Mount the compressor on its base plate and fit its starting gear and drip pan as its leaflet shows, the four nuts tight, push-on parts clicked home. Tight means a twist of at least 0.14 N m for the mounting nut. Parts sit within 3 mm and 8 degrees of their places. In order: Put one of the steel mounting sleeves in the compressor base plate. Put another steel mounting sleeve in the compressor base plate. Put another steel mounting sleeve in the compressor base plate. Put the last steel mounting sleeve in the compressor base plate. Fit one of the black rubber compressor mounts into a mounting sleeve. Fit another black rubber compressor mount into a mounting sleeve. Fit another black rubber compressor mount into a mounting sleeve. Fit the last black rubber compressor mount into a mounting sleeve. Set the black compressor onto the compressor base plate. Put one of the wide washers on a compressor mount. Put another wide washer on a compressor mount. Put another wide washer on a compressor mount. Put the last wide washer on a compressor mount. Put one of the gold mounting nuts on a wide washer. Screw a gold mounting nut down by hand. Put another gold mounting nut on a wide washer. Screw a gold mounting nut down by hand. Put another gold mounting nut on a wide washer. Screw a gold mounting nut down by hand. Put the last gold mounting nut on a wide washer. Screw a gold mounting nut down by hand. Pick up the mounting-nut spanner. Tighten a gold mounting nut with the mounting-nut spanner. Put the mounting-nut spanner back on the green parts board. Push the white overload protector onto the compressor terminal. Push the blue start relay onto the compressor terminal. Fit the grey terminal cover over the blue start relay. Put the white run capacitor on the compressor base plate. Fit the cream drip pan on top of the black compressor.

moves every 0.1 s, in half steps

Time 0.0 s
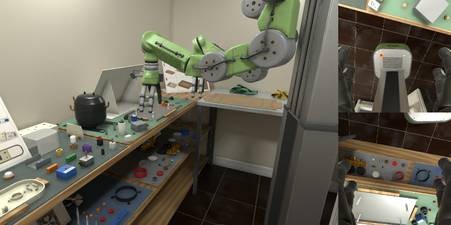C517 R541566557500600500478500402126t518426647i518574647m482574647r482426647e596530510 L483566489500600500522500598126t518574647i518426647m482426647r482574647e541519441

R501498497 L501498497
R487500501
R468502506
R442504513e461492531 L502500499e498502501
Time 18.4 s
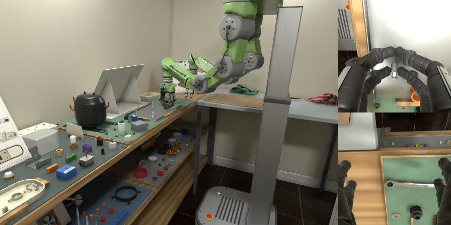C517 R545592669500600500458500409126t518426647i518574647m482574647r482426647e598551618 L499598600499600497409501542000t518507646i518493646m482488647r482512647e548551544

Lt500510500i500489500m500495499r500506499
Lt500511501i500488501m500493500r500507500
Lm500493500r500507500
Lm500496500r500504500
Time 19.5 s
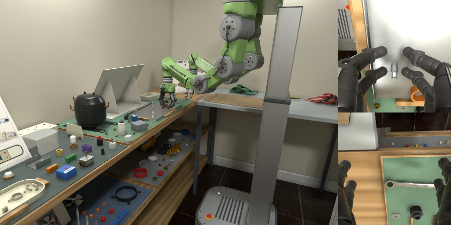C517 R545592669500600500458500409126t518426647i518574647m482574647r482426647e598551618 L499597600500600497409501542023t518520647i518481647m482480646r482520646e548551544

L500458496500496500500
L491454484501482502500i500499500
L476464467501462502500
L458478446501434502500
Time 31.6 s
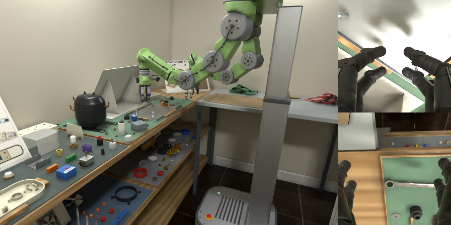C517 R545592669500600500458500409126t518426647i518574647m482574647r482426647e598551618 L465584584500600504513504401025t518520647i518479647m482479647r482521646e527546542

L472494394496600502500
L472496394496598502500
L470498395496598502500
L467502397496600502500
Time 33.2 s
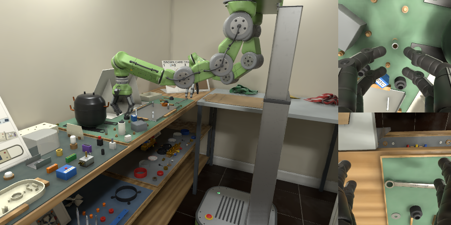C517 R545592669500600500458500409126t518426647i518574647m482574647r482426647e598551618 L445587530500600500401500517025t518520647i518479647m482479647r482521646e520540520

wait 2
L503498501
hold
L503498501
hold
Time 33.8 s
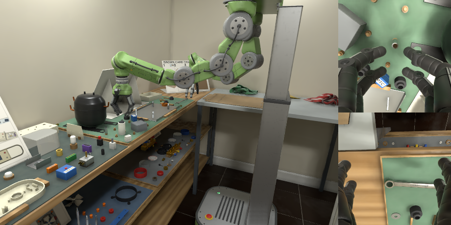C517 R545592669500600500458500409126t518426647i518574647m482574647r482426647e598551618 L445587530500600500401500517025t518520647i518479647m482479647r482521646e520540520

hold
L503518501
L503538501
L502544499
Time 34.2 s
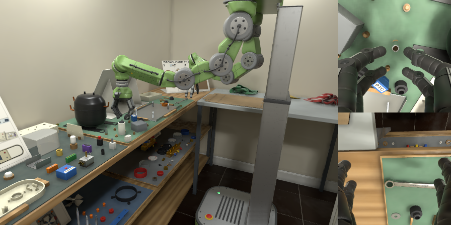C517 R545592669500600500458500409126t518426647i518574647m482574647r482426647e598551618 L445593530500600500401500517025t518520647i518479647m482479647r482521646e520541520

L500538500
L502524499
hold
hold
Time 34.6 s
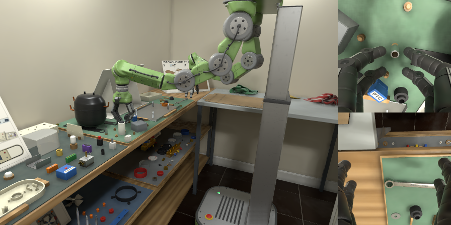C517 R545592669500600500458500409126t518426647i518574647m482574647r482426647e598551618 L445597530500600500401500517025t518520647i518479647m482479647r482521646e521543520

hold
Lt500497500i500503500m500503500r500497500
Lt500494500i500505500m500505500r500495500
Li500505500m500505500
Lt500494500i500505500m500505500r500495500
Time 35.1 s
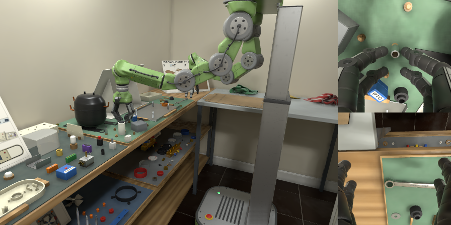C517 R545592669500600500458500409126t518426647i518574647m482574647r482426647e598551618 L445597530500600500401500517016t518515647i518483647m482483647r482517647e521543520

Lt500494500i500505500m500505500r500495500
Lt500495500i500505500m500505500r500495500
Lt500494500i500506500m500505500r500495500
Lt500500499i500501499m500505500r500495500
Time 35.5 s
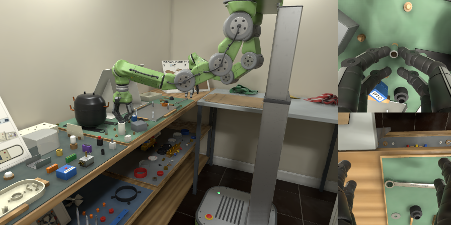C517 R545592669500600500458500409126t518426647i518574647m482574647r482426647e598551618 L445597530500600500401500517009t518511648i518486648m482488647r482511647e521543520

Lm500505500r500495500
Lm500506500r500495500
Lt500497499i500504499m500502499r500499499
Lt500493498i500509497m500506497r500495497
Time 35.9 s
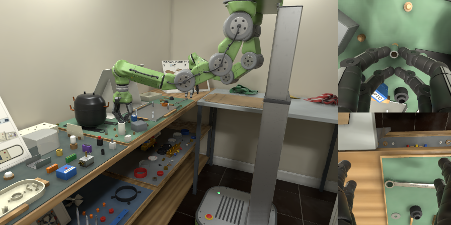C517 R545592669500600500458500409126t518426647i518574647m482574647r482426647e598551618 L445597530500600500401500517010t518512647i518486647m482493647r482507647e521543520

Lt500492498i500510497m500507496r500493496
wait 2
Li500510496
Lt500494497
hold
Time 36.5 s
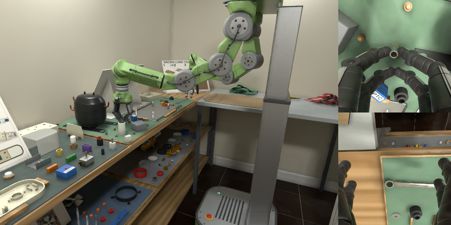C517 R545592669500600500458500409126t518426647i518574647m482574647r482426647e598551618 L445597530500600500401500517007t518510647i518487647m482494646r482507646e521543520

hold
L503480503
L504462509502502499500
L510452533502506499500
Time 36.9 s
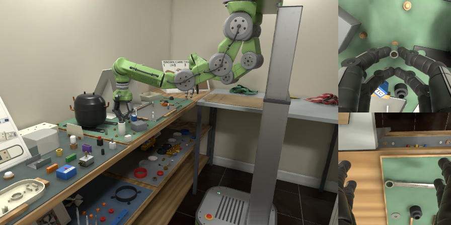C517 R545592669500600500458500409126t518426647i518574647m482574647r482426647e598551618 L445593531500600500401500517007t518511647i518487647m482494646r482507646e521542520

L520454559500508500500
L526462583500512500500
L527476595500514500500
L528488597500516500500
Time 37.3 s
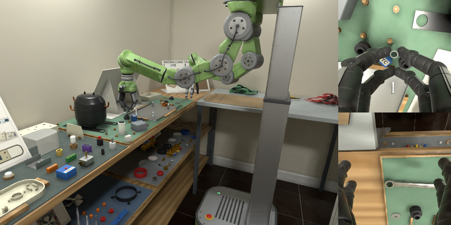C517 R545592669500600500458500409126t518426647i518574647m482574647r482426647e598551618 L449586547500600500403500525007t518511647i518487647m482494646r482507646e522540527

L528494597500516500500
L528498597500516500500
L528502592502516499500
L526502572502516499500
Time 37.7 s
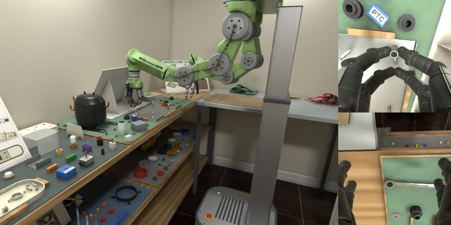C517 R545592669500600500458500409126t518426647i518574647m482574647r482426647e598551618 L455586567500600500407500536007t518511647i518487647m482494646r482507646e524539536

L520500548500512500500
L511500524
hold
hold
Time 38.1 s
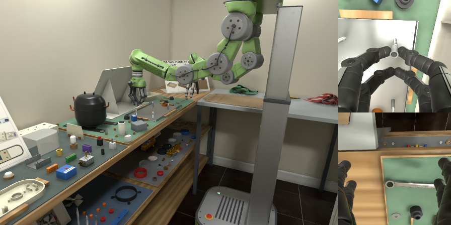C517 R545592669500600500458500409126t518426647i518574647m482574647r482426647e598551618 L457586574500600499409500541007t518511647i518487647m482494646r482507646e524539539

L501498497502500499500
hold
L502500499
L500506500499500503500
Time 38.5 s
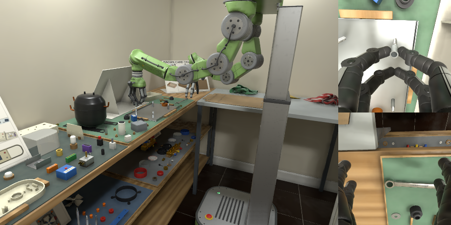C517 R545592669500600500458500409126t518426647i518574647m482574647r482426647e598551618 L457586574500600500409500541007t518511647i518487647m482494646r482507646e524539539

L500512500497500503500
L500520500
L499524498
L501530497
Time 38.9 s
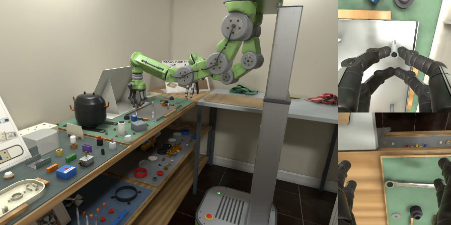C517 R545592669500600500458500409126t518426647i518574647m482574647r482426647e598551618 L457590575499600498409500541007t518511647i518487647m482494646r482507646e525540539

L501532497
L502534499
L502530499
L502516499
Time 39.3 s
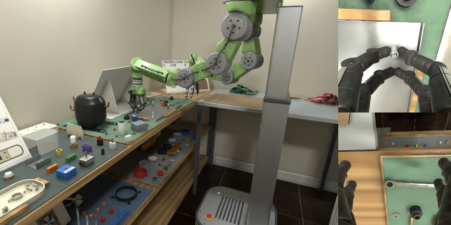C517 R545592669500600500458500409126t518426647i518574647m482574647r482426647e598551618 L457597574499600498409500541007t518511647i518487647m482494646r482507646e525542539

hold
hold
Lt500495498i500507498m500504498r500495498
Lt500498499i500502499m500501499r500498499
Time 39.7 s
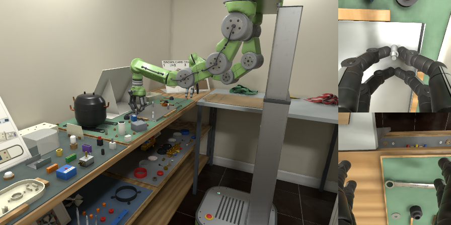C517 R545592669500600500458500409126t518426647i518574647m482574647r482426647e598551618 L457598574499600499409500541007t518511647i518487647m482494646r482507646e525543539

Lt500501500i500499500m500499500r500501500
Li500499500m500499500r500502500
Lt500502500i500499500m500498500r500502500
Lt500503500i500498500m500498500r500503500
Lt500506500i500495500m500493500r500507500
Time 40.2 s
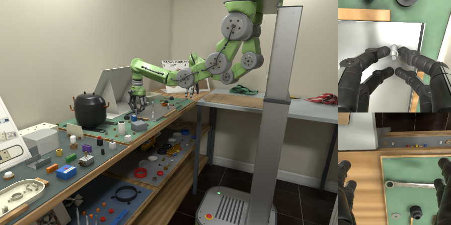C517 R545592669500600500458500409126t518426647i518574647m482574647r482426647e598551618 L457598575499600499409500541012t518513647i518485647m482492646r482509646e525543539

Lt500506500i500493500m500490501r500510501
Li500496500m500491501
Li500499500m500494501
Lt500501500m500497500
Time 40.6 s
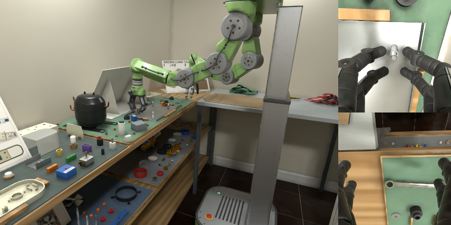C517 R545592669500600500458500409126t518426647i518574647m482574647r482426647e598551618 L457598575499600499409500541023t518519647i518480647m482482647r482518646e525543539

hold
Lr500501500
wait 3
L501480497t500501500i500499500m500498500r500501500
L502458495
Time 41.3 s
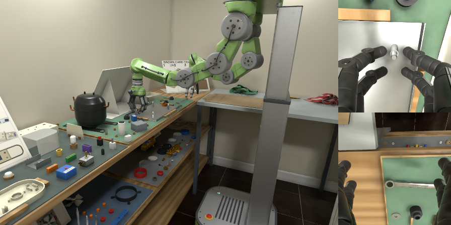C517 R545592669500600500458500409126t518426647i518574647m482574647r482426647e598551618 L457597574499600499409500541023t518520647i518480647m482481647r482519647e525542539

L505442482498496501500m500499500r500501500
L511440466500490500500
L515438445500482500500
L518440424499476498500
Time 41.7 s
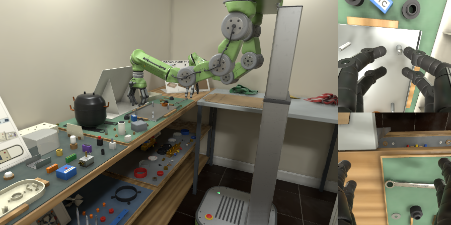C517 R545592669500600500458500409126t518426647i518574647m482574647r482426647e598551618 L458584568498600499406498535025t518520647i518480647m482480647r482520647e527540535

L518442413499470498500
L516444409499468498500
L513448407499466498500
L508454402501464497500
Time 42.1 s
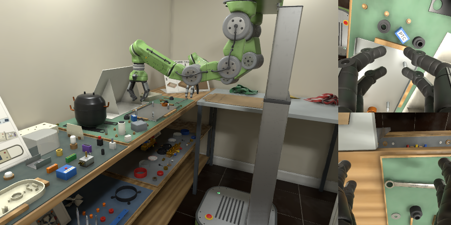C517 R545592669500600500458500409126t518426647i518574647m482574647r482426647e598551618 L462572549498600499401498513025t518520647i518479647m482480647r482520647e531537527

L502468398501460497500
L491482397499458498500
L474502402499458498500
L455520410501458497500
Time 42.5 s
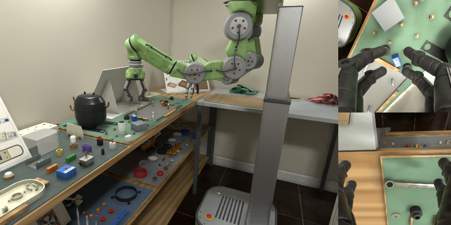C517 R545592669500600500458500409126t518426647i518574647m482574647r482426647e598551618 L459568529499600500401499483025t518520647i518479647m482480647r482520647e531534519

L442534421499462498500
L434540427500468500500
L429544435501472502500
L427544441499472503500
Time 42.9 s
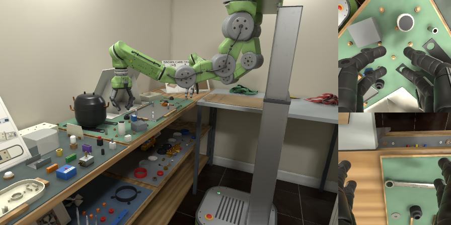C517 R545592669500600500458500409126t518426647i518574647m482574647r482426647e598551618 L447576515501600501408501462025t518520647i518479647m482480647r482520647e518538513

L427544445499474503500
L432542452499478503500
L444534464500482504500
L461524476500488504500
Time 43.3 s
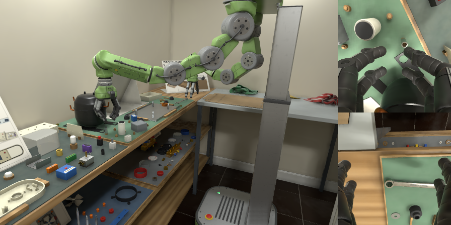C517 R545592669500600500458500409126t518426647i518574647m482574647r482426647e598551618 L431586503502600501417502445025t518520647i518479647m482480647r482520647e507533508

L479512488500494504500
hold
hold
hold
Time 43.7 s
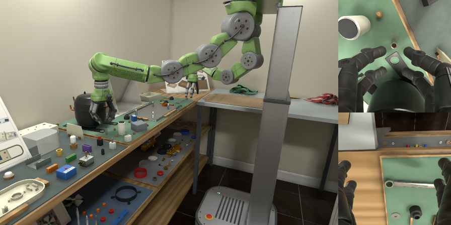C517 R545592669500600500458500409126t518426647i518574647m482574647r482426647e598551618 L428588501500600501418501442025t518520647i518479647m482480647r482520647e505532507

hold
hold
L503518501
L504536500
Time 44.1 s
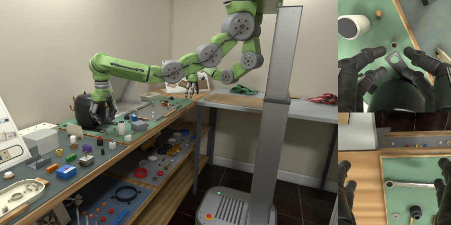C517 R545592669500600500458500409126t518426647i518574647m482574647r482426647e598551618 L428589501500600501418500442025t518520647i518479647m482480647r482520647e505532507

L505544502
L503536501498498501500
L503522501
hold
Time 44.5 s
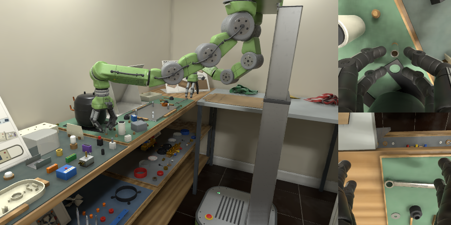C517 R545592669500600500458500409126t518426647i518574647m482574647r482426647e598551618 L428597501500600500419500442025t518520647i518479647m482480647r482520647e505533507

hold
hold
hold
Lt500497500i500504500m500503500r500497500
Lt500494500i500506500m500505500r500495500
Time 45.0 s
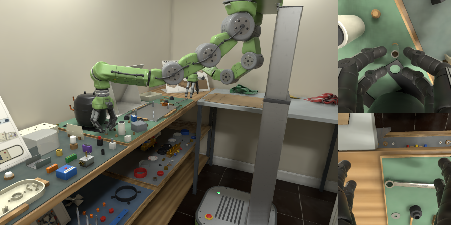C517 R545592669500600500458500409126t518426647i518574647m482574647r482426647e598551618 L428597501500600500419500442022t518519647i518481647m482481647r482519647e505534507

Lm500505500r500495500
Lt500494500i500506500m500505500r500495500
Lt500494500i500506500m500505500r500495500
Lt500494500i500506500m500505500r500495500
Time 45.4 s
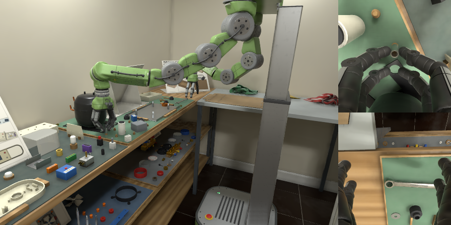C517 R545592669500600500458500409126t518426647i518574647m482574647r482426647e598551618 L428597501500600500419500442009t518512647i518487648m482487647r482513647e505534507

Lt500499500i500502499m500505500r500495500
Lt500500499m500505500r500495500
Lm500505500r500495500
Lm500505500r500495500
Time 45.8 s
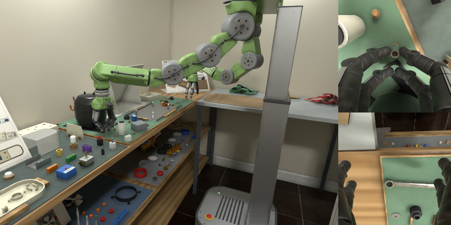C517 R545592669500600500458500409126t518426647i518574647m482574647r482426647e598551618 L428597501500600500419500442010t518513647i518487647m482492647r482508647e505534507

Lt500495498i500506498m500503498r500497498
Lt500492497i500510496m500507496r500493496
Lt500493498i500509497m500506497r500495497
hold
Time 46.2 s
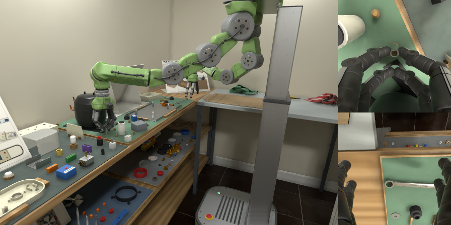C517 R545592669500600500458500409126t518426647i518574647m482574647r482426647e598551618 L428597501500600500419500442007t518511647i518488647m482494646r482506646e505534507

Lt500496498i500508497m500504498r500496498
Lt500496499i500506498m500503499r500497499
hold
Lr500497499
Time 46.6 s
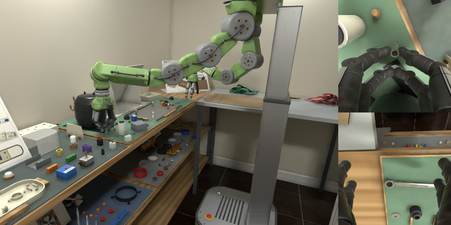C517 R545592669500600500458500409126t518426647i518574647m482574647r482426647e598551618 L428597501500600500419500442008t518512647i518488647m482493646r482507646e505534507

Lt500496498
hold
hold
L504476500
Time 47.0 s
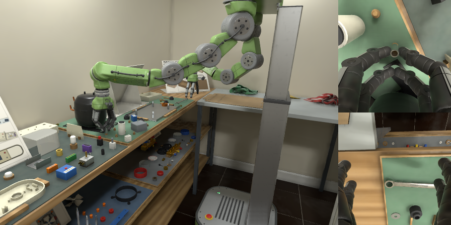C517 R545592669500600500458500409126t518426647i518574647m482574647r482426647e598551618 L428597501500600500419500442008t518512647i518488647m482493646r482507646e505534507

L504452500
L511434506
L524430513
L552438532t500495498i500507497m500504498r500496498
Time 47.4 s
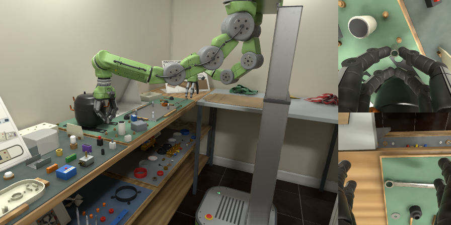C517 R545592669500600500458500409126t518426647i518574647m482574647r482426647e598551618 L431584503499600500419499442008t518511647i518488647m482493646r482507646e507534508

L576452551i500508497r500495498
L588470568t500494498i500509496m500505497
L585482578i500510496m500506497r500494497
L581492587
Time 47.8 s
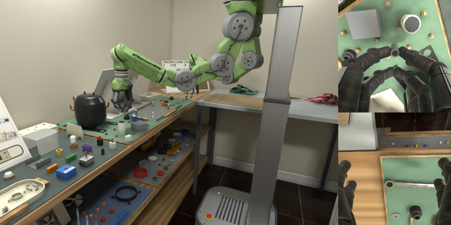C517 R545592669500600500458500409126t518426647i518574647m482574647r482426647e598551618 L449578518498600500419498442007t518511647i518488646m482494645r482506646e520542514

L574500592
L571506595
L569510596
L568512597
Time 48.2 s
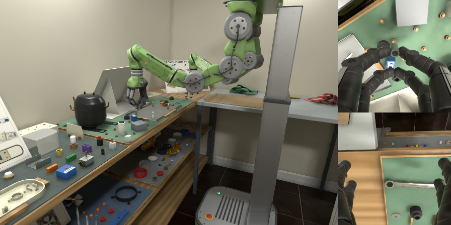C517 R545592669500600500458500409126t518426647i518574647m482574647r482426647e598551618 L463579538499600499419499442007t518511647i518488646m482494645r482506645e533545521

L565516596
L561522596
L554528592
L542526573
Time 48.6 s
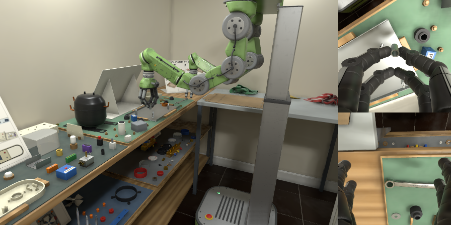C517 R545592669500600500458500409126t518426647i518574647m482574647r482426647e598551618 L475584557500600499419499442007t518511647i518488646m482494645r482506645e540549527

L530520552
L517510528
Lt500495498i500506498m500503499r500497499
Lt500496498i500505498r500498499
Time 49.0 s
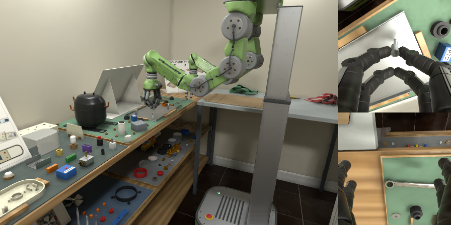C517 R545592669500600500458500409126t518426647i518574647m482574647r482426647e598551618 L478586563500600499419500442007t518511647i518488647m482494646r482506646e542551529

hold
Li500506498m500503499
hold
L500502500
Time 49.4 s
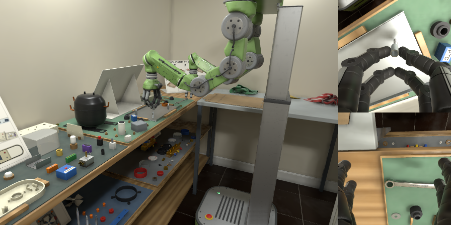C517 R545592669500600500458500409126t518426647i518574647m482574647r482426647e598551618 L478586562500600500419500442008t518511647i518488647m482494646r482507646e542551529

L497508499497502499500
L497516499
L498520501
L500526500e502508499
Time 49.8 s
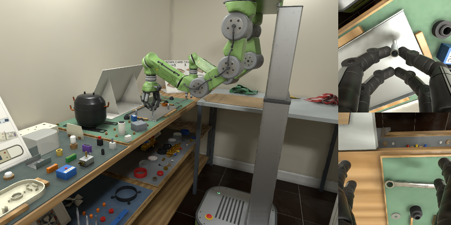C517 R545592669500600500458500409126t518426647i518574647m482574647r482426647e598551618 L477590563501600498418500443008t518511647i518488647m482494646r482507646e541552530

L501532497e504506498
L503534497e505508498
L502532499e505510498
L502524499
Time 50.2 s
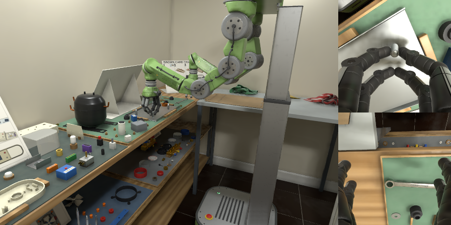C517 R545592669500600500458500409126t518426647i518574647m482574647r482426647e598551618 L477597563501600498418500442008t518511646i518488647m482494646r482507646e543554529

hold
hold
hold
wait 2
L501498497
